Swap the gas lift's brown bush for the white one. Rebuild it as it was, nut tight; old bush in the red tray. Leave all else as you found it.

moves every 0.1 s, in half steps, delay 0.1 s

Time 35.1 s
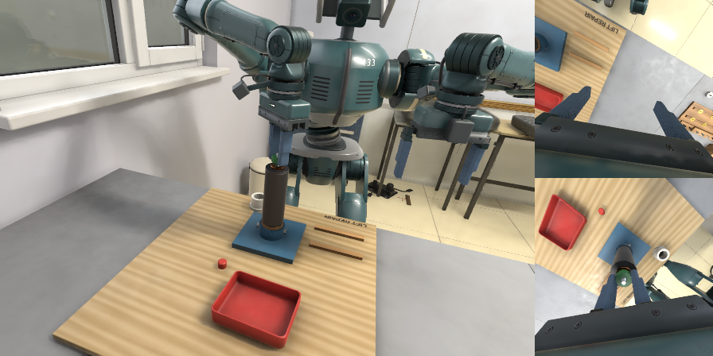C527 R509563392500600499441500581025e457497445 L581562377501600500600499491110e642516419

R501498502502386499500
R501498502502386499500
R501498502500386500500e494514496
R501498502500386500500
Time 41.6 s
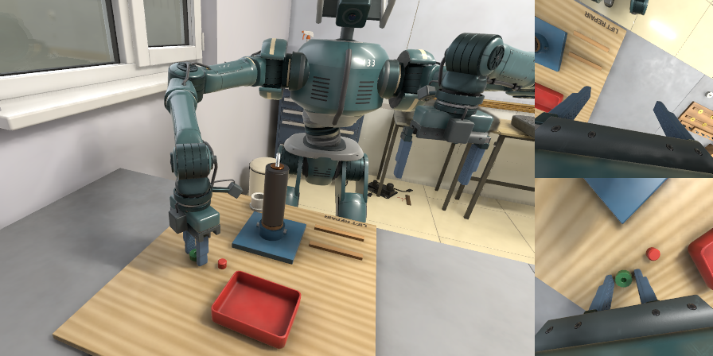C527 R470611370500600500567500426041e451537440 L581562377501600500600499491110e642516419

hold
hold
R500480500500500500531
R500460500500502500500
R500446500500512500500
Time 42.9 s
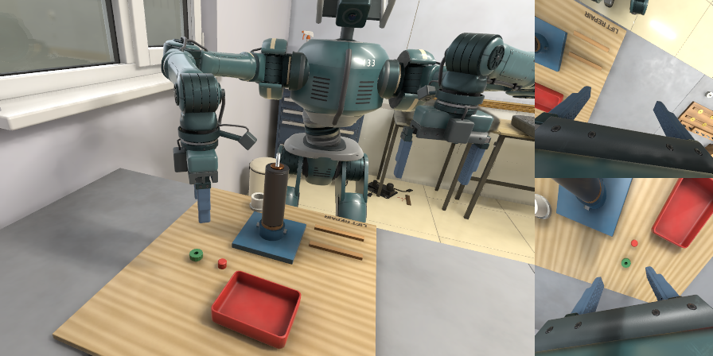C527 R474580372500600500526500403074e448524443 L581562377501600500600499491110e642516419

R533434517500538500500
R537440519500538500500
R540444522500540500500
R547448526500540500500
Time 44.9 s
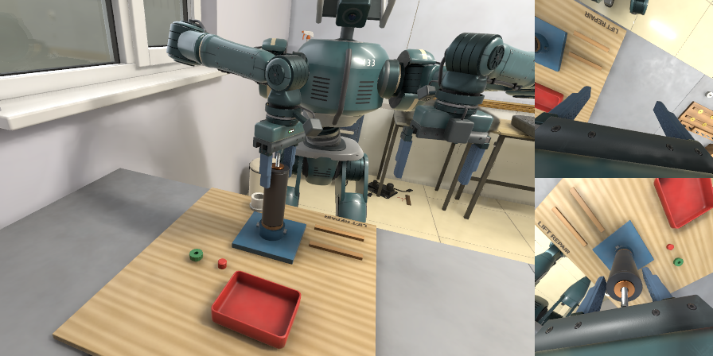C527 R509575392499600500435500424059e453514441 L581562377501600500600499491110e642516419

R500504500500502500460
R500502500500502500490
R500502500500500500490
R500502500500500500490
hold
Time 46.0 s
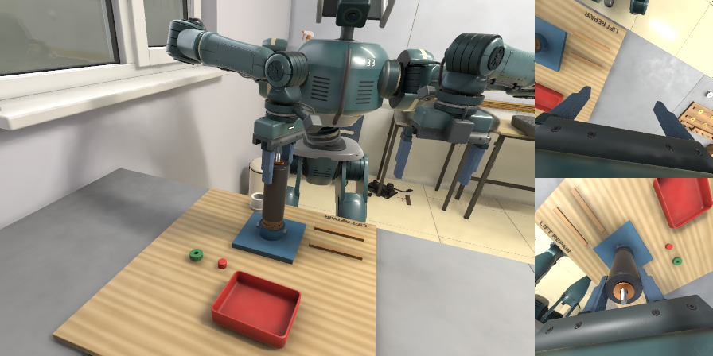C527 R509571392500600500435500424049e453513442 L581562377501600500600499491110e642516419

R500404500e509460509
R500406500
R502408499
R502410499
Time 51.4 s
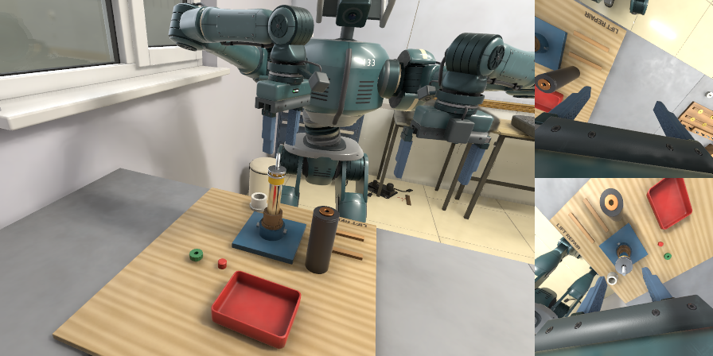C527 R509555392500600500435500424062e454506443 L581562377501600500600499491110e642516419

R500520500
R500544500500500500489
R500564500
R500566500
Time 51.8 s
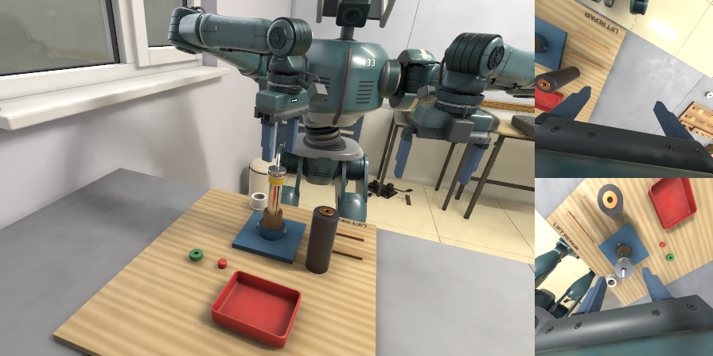C527 R509561392500600500435500424062e454508443 L581562377501600500600499491110e642516419

R500548500500502500500
R498526501
R500510500500500500460
R500504500500500500460
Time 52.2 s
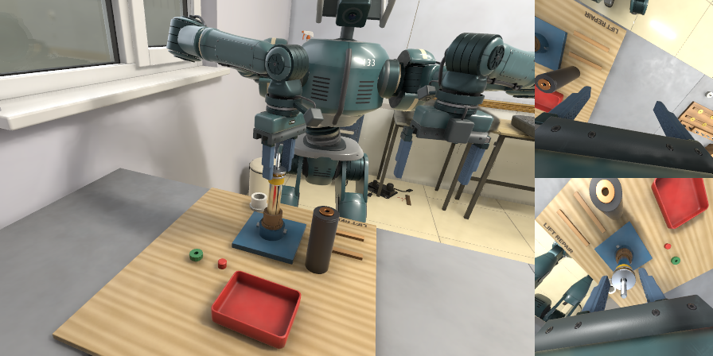C527 R509570392500600500435500424047e453512442 L581562377501600500600499491110e642516419

R500500500500500500460
R500500500500500500490
R500500500500498500490
R500500500500500500490
R500500500500500500500
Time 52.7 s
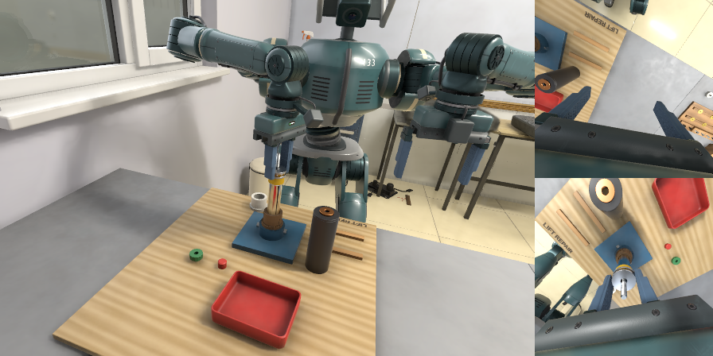C527 R509570392500600500435500424038e453512442 L581562377501600500600499491110e642516419

hold
hold
R500480500
R500458500
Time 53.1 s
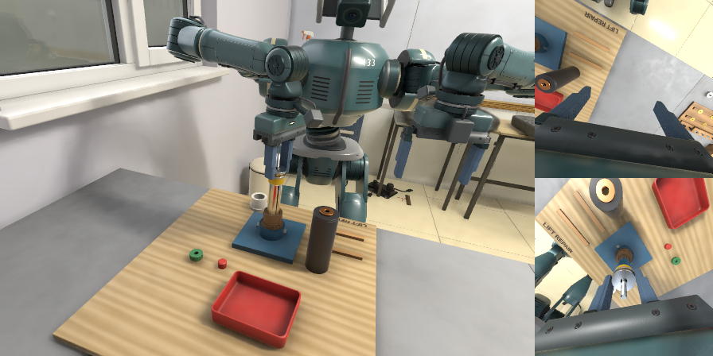C527 R509570392500600500435500424038e453512442 L581562377501600500600499491110e642516419

R500436500e506466508
R500430500
R500432500
R496444502
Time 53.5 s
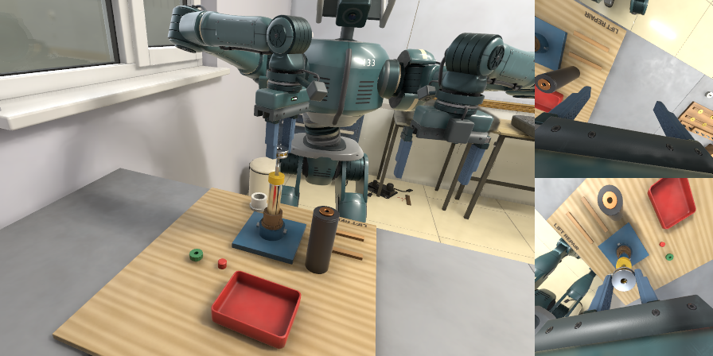C527 R509556392500600500435500424038e454505443 L581562377501600500600499491110e642516419

R481460512
R459476525
R435504540
R419528548
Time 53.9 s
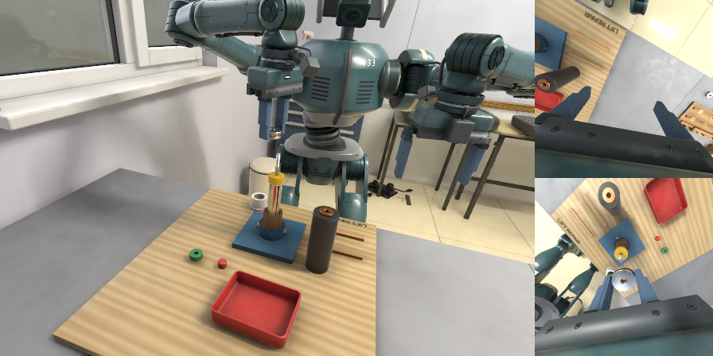C527 R504550395500600500435500424038e451504447 L581562377501600500600499491110e642516419

R418552551
R425568547
R436580542e452540556
R446590534e462540549
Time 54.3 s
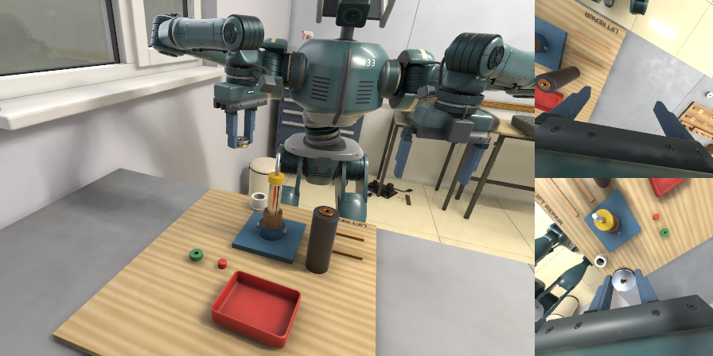C527 R487562405500600500435500424038e437512460 L581562377501600500600499491110e642516419

R456596529e471540540
R464602525e478540531
R472606519
R480608513
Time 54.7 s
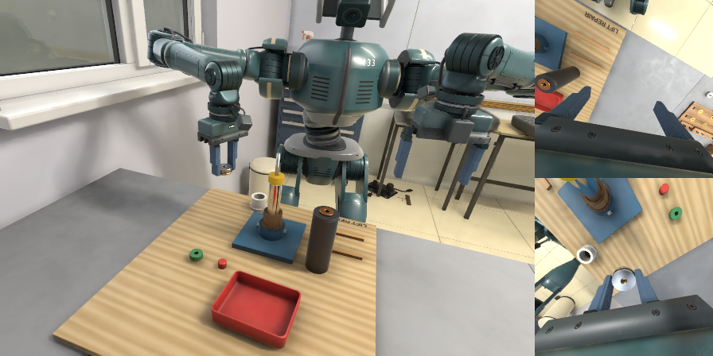C527 R478583411500600500435500424038e431520469 L581562377501600500600499491110e642516419

R487608509
R492602506
R497582504
R498558501
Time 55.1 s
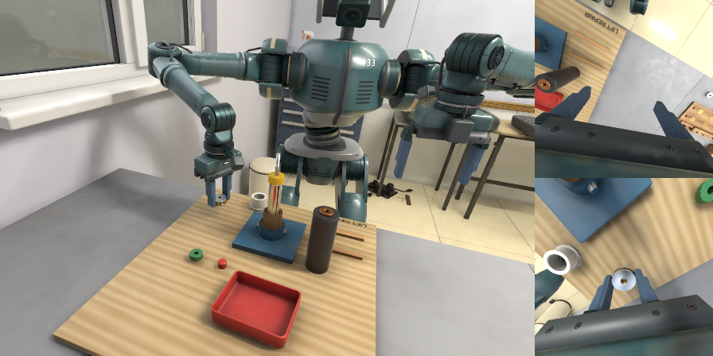C527 R475605413500600500435500424038e430528469 L581562377501600500600499492110e642516419

R500536500e504504491
R500520500
hold
hold
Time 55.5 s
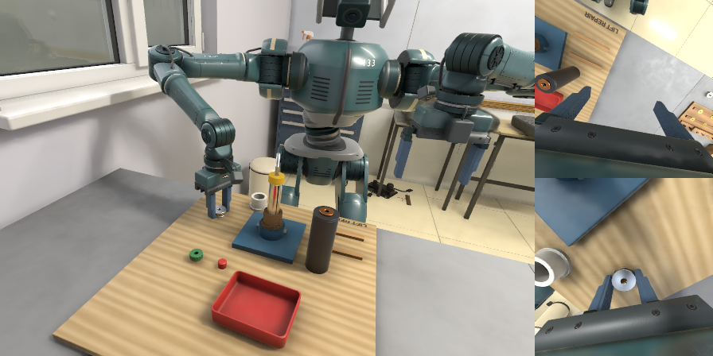C527 R475612413500600500435500424038e430530467 L581562377501600500600499491110e642516419

hold
hold
R500500500500500500515
hold
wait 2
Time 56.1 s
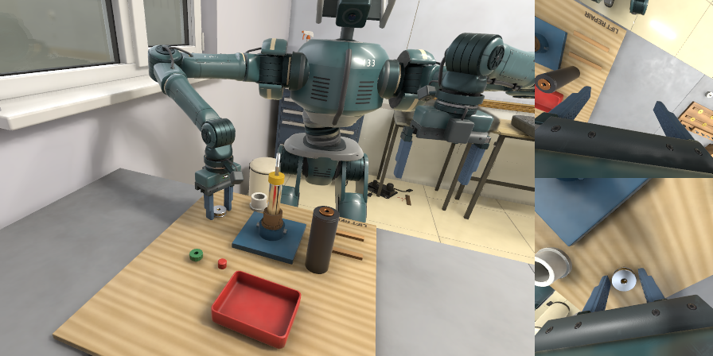C527 R475612413500600500435500424053e430530467 L581562377501600500600499491110e642516419

hold
hold
R500480500
R502454499500500500503
R503424496
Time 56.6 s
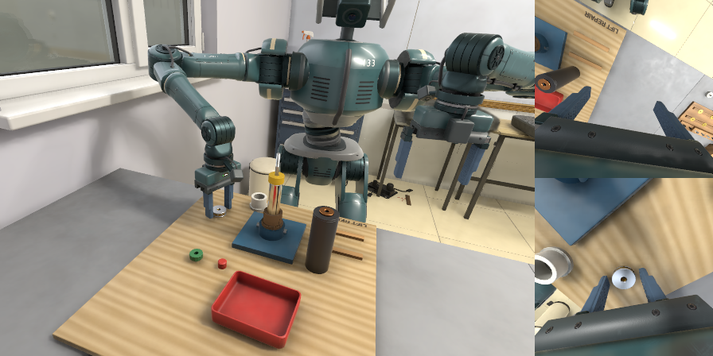C527 R475609412500600500435500424053e430530467 L581562377501600500600499491110e642516419

R504404495
R512394492
R517392489
R525394483e513458482
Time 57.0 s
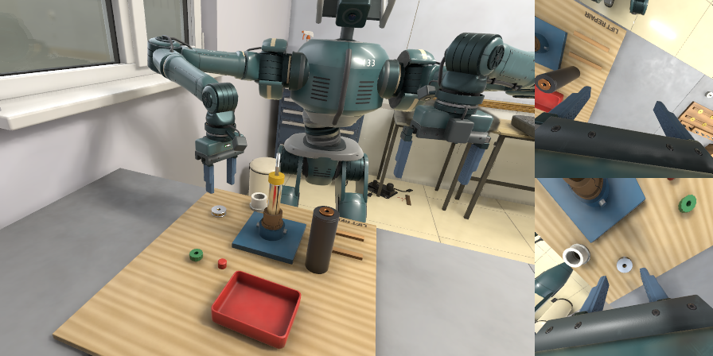C527 R477586411500600499435500424056e430523469 L581562377501600500600499491110e642516419

R534398478e519454472
R542404472e529454460
R551410467
R563418461
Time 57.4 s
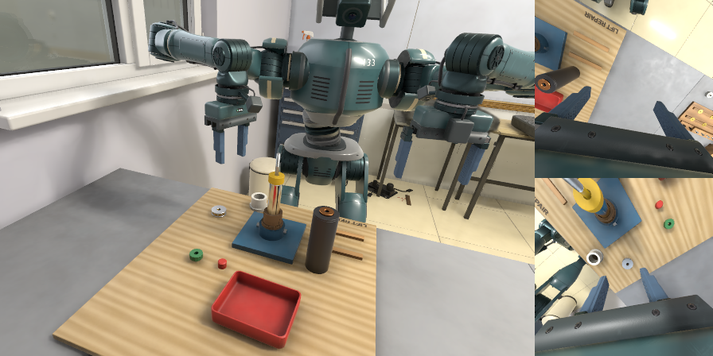C527 R484568407500600500435500424056e433516465 L581562377501600500600499491110e642516419

R571430455
R580446450
R582466449
R570494457
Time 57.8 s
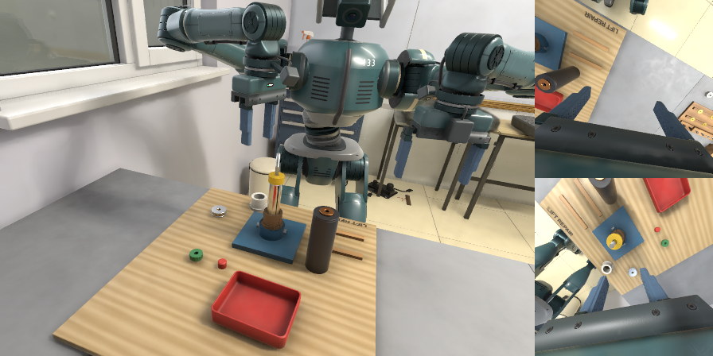C527 R500554397500600500435500424056e445507452 L581562377501600500600499491110e642516419

R551524467
R527554482e518514477
R508574494500500500489e500522491
R500578500
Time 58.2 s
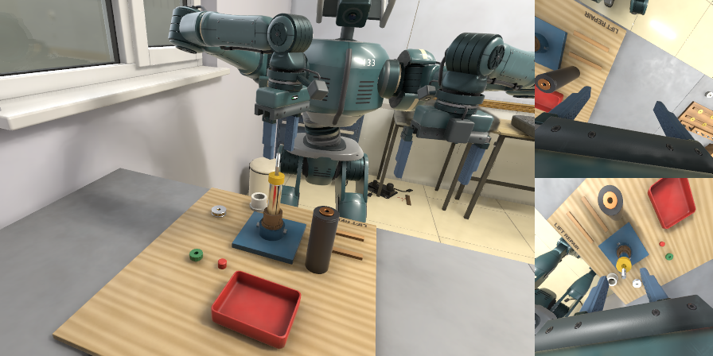C527 R509561392500600501435500424055e454507443 L581562377501600500600499491110e642516419

R499568503
R498546501497502499500
R498526501497502499460
R500510500500500500460
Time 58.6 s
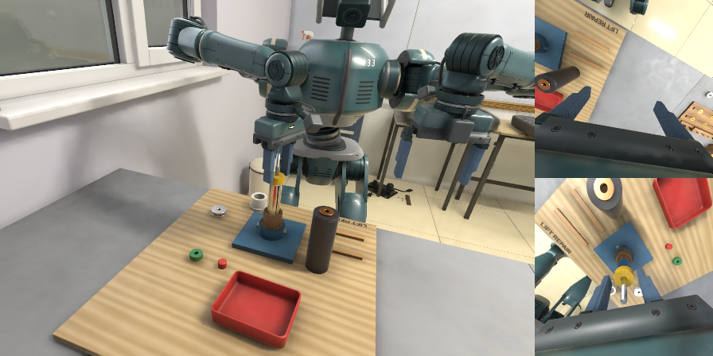C527 R509573392500600500434500425040e453512442 L581562377501600500600499491110e642516419

R500502500500498500464
R500502500
hold
hold
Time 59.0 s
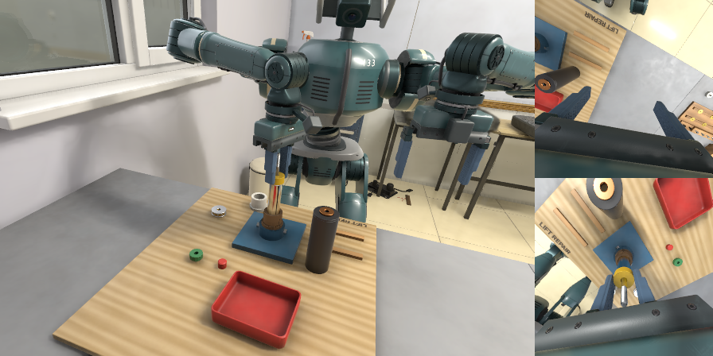C527 R509573392500600499435500424033e453513442 L581562377501600500600499491110e642516419

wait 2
R500486500
R500468500
R500444500
R500430500
R500430500
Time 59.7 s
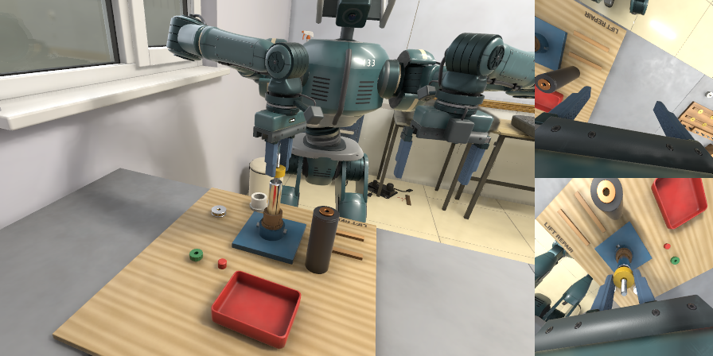C527 R509567392500600500435500424033e453511442 L581562377501600500600499491110e642516419

R500440500
R502448499
R497454499e510476502
R479466499e497482511
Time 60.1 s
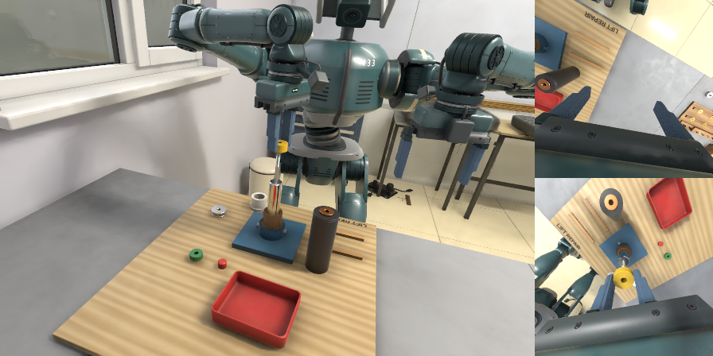C527 R509553392500600500435500424033e455504444 L581562377501600500600499491110e642516419

R458482501500498500500
R431510501502496499500
R416538503500494500500
R419564503501494502500
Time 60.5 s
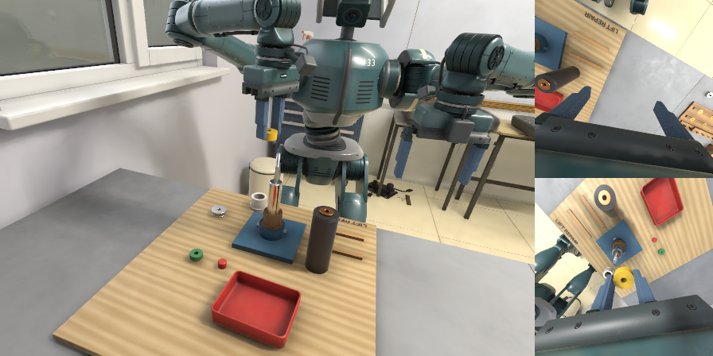C527 R501550392500600500436500423033e450505447 L581562377501600500600499491110e642516419

R432578503501494502500
R445588501500494500500
R452594502500494500500e472536521
R462598501500494500500
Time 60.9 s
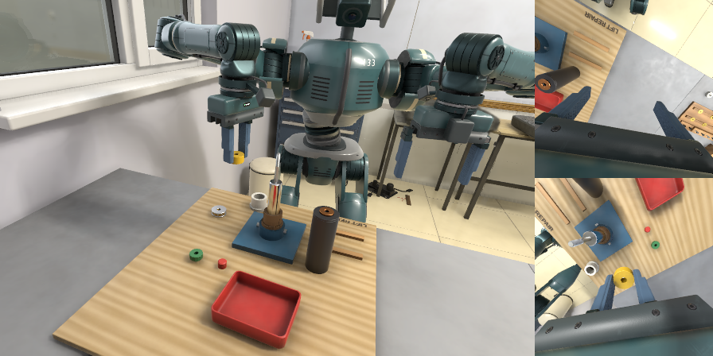C527 R486566392500600500440500420033e442514453 L581562377501600500600499491110e642516419

R471600501500494500500
R479604502500494500500
R483604502498494501500
R490602503498494501500
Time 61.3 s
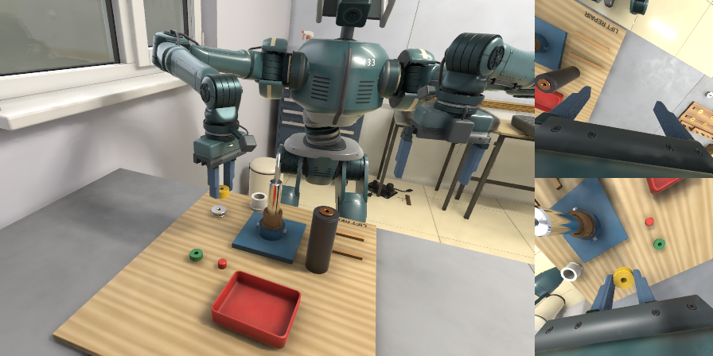C527 R479587392500600501443500418033e438522454 L581562377501600500600499491110e643516419

R496594502500494500500
R498574501500496500500e506522490
R498554501
R500530500
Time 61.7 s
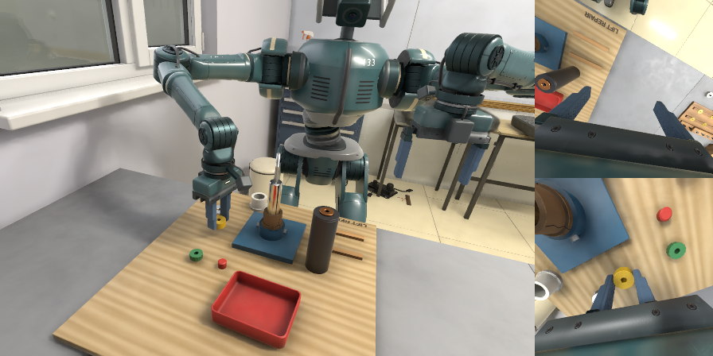C527 R478607393499600501447500415033e439529453 L581562377501600500600499491110e642516419

R500518500
R500508500
R500504500
hold
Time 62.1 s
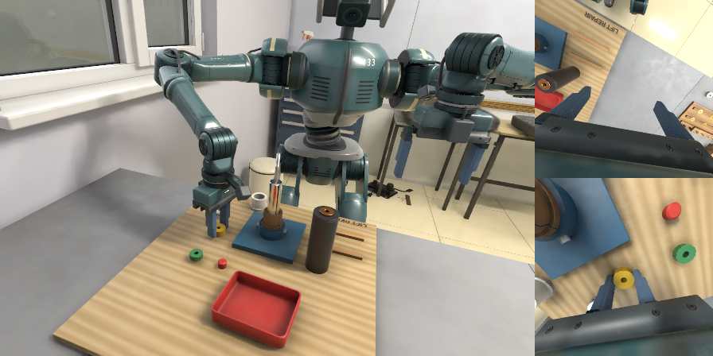C527 R478611393500600500447500415033e439531452 L581562377501600500600499491110e642516419

hold
R500502500
R500500500500500500514
hold
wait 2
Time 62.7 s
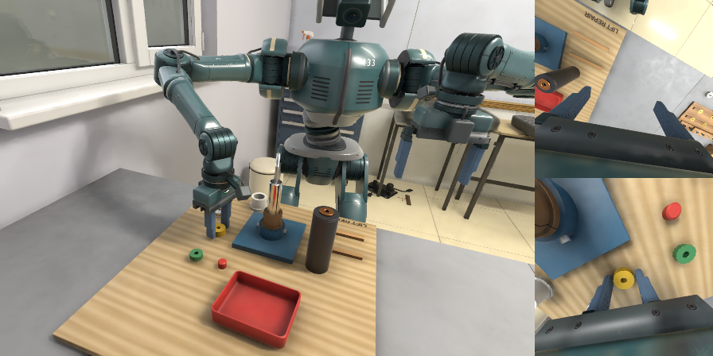C527 R478611393500600500447500415047e439531452 L581562377501600500600499491110e642516419

hold
hold
R500480500
R502462499499500498521
R504458498495498491500
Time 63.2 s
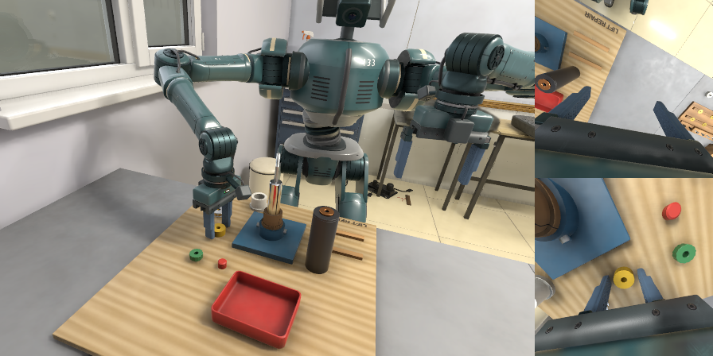C527 R478610393500600500447500415047e439530452 L581562377501600500600499491110e642516419

R504462498492496484500
R508456498485496476500
R514448502483496471500
R518446504481494467500
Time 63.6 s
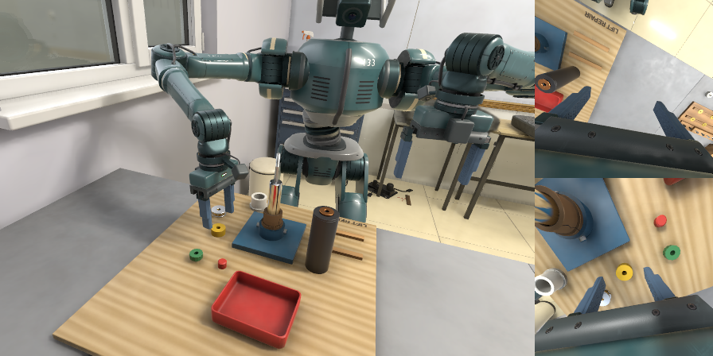C527 R479599392513599492449500414068e433528461 L581562377501600500600499491110e642516419

R522446507480494465500
R528448510480494465500
R534450514482494464500
R543460514483494466500
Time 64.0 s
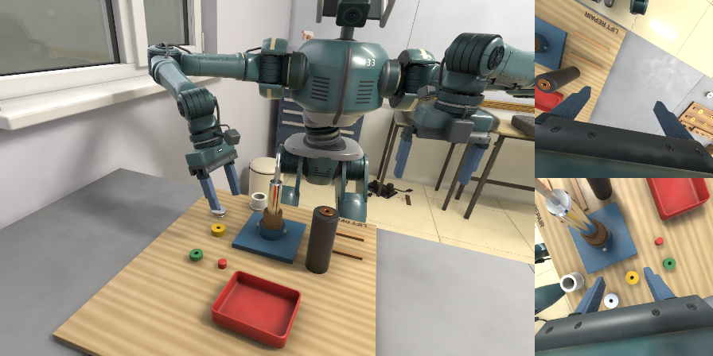C527 R485588394537590479453499412068e428530473 L581562377501600500600499491110e642516419

R551472512483494466500
R555492506484494463500
R554512500484494463500
R546522494485494467500
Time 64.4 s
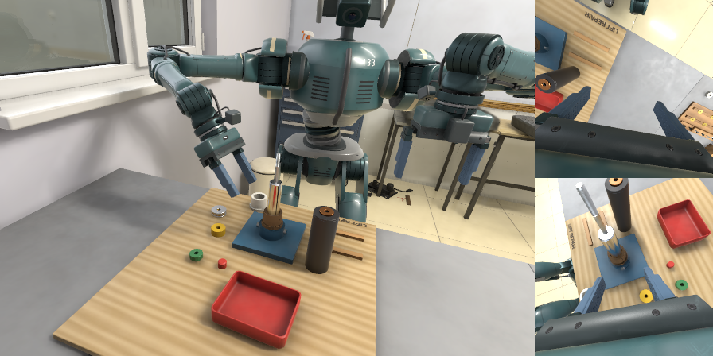C527 R494583396557577472456500410068e426532477 L581562377501600500600499491110e642516419

R537524493486496473500
R521518494491498482500
R510510497495498491500
hold
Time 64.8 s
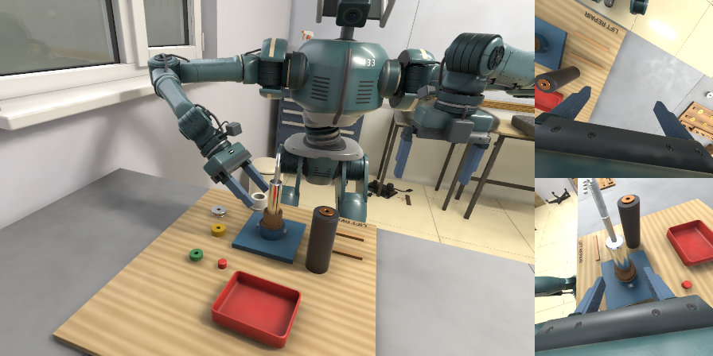C527 R502587395572562468459500409068e427537477 L581562377501600500600499491110e642516419

R500500500499500498500
R500500500
hold
R504502498
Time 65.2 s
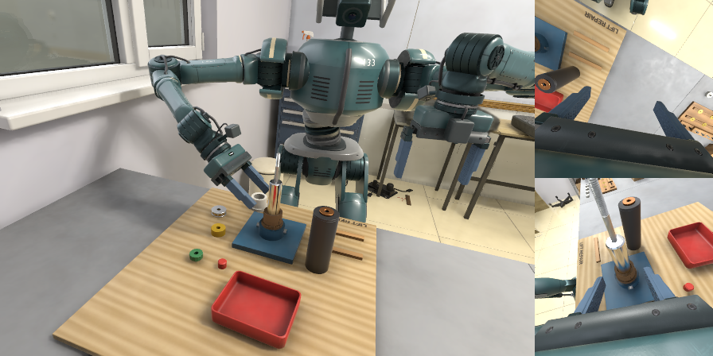C527 R502588395573560467460500409068e427537477 L581562377501600500600499491110e642516419

R514512493e506498481
R528524485500500500488
R540532482
R543536483
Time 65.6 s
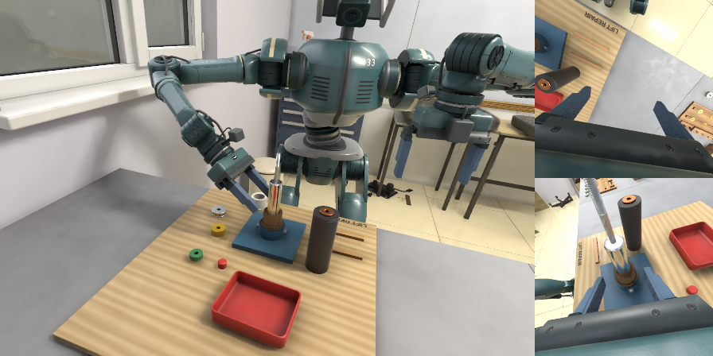C527 R505590393573560467460500408063e428537474 L581562377501600500600499491110e642516419

R531526486
R518514491500502500460
R507506496500502500460
R502502499500500500460
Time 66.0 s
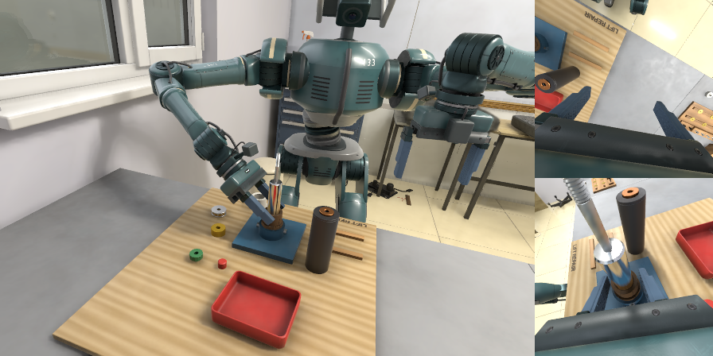C527 R512596390573560467459500409047e431540467 L581562377501600500600499491110e642516419

R500500500500498500490
R500500500500498500490
R500500500500500500490
hold
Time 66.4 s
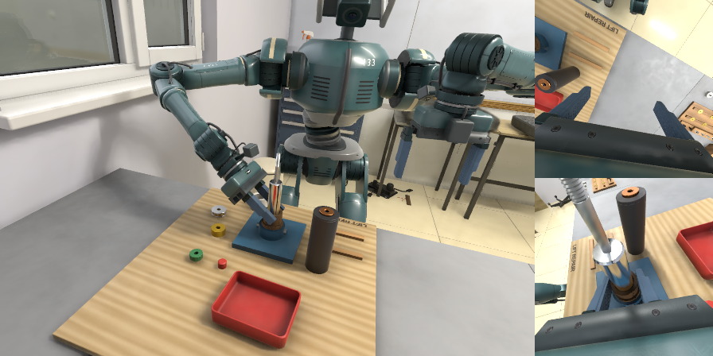C527 R512596390573560468460500409041e431540467 L581562377501600500600499491110e642516419

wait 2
R500482500
R500460500
R500434500
R499416498
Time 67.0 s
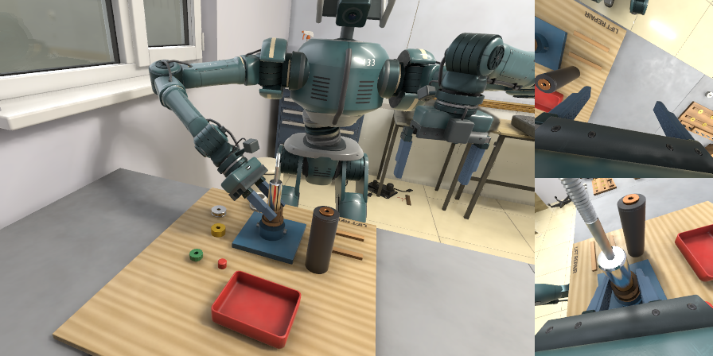C527 R512592390573560468460500409041e430539468 L581562377501600500600499491110e642516419

R499404498
R499402498e496462506 Le500500500
R499404498
R499406498
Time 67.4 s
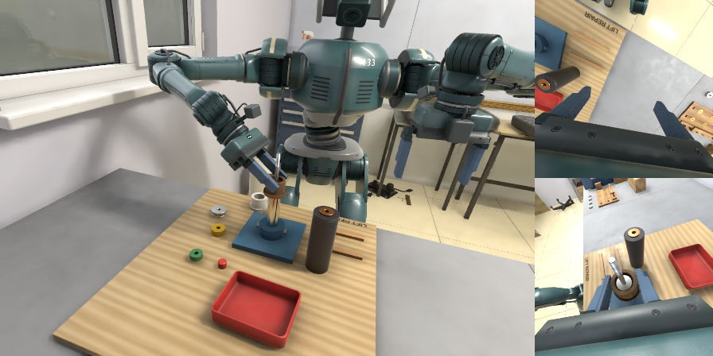C527 R512573390573560468460500408041e429532470 L581562377501600500600499491110e642516419

R499414498
R500426500
R500438500
R499448494
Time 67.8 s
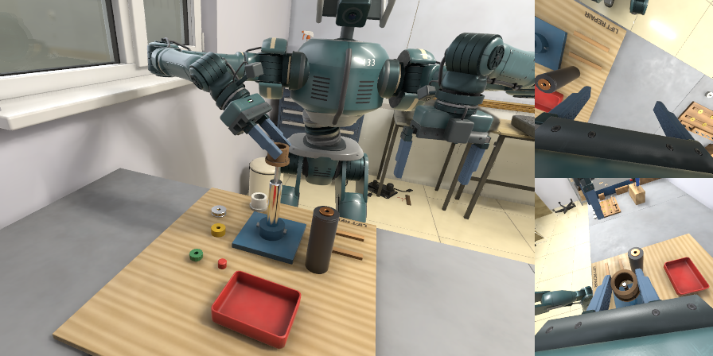C527 R512555390573560468460500409041e429526470 L581562377501600500600499491110e642516419

R496462475500502500500
R494476449500504500500
R490496420500506500500e527488448
R487512399500508500500
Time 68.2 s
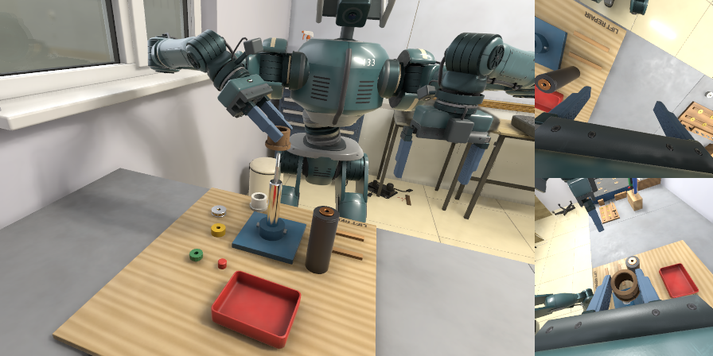C527 R511546383572560467458500409041e433523463 L581562377501600500600499491110e642516419

R485528391500510500500
R486542393500510500500
R487556399498510501500
R486568406498510501500
